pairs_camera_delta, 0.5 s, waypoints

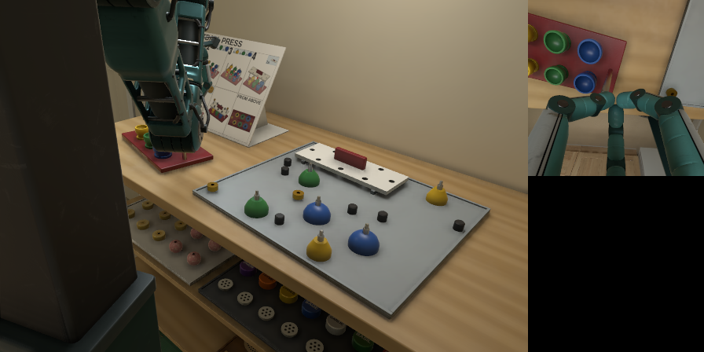R -179 -184 954, -4 86 51, 37 49 -79, 3, tips 0 -11 150, 8 5 149, -8 5 149. Base. Camera 468, 3 -88 -47

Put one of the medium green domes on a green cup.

position x=+119 y=+119 z=-91 rotation rx=-1.6 ry=+14.1 rz=+8.1 grip=+15 thumb thumb_x=+0 thumb_y=-8 thumb_z=+3 index index_x=+8 index_y=+5 index_z=+4 middle middle_x=-8 middle_y=+5 middle_z=+4 | base forward=+0 left=+0 turn_left=+0.0
